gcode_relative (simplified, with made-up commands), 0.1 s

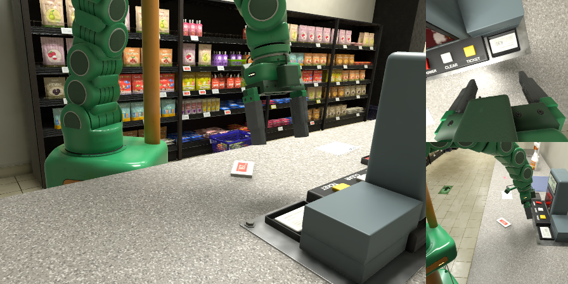R 378 521 122, 22 20 -96, 65 -76 -1, 94. Camera 948 465 266, -95 -11 -28, -12 99 4

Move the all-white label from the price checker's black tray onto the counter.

G91 G1 X17.7 Y3.3 Z-7.6 A0.0 B-0.6 C1.6 S94.0
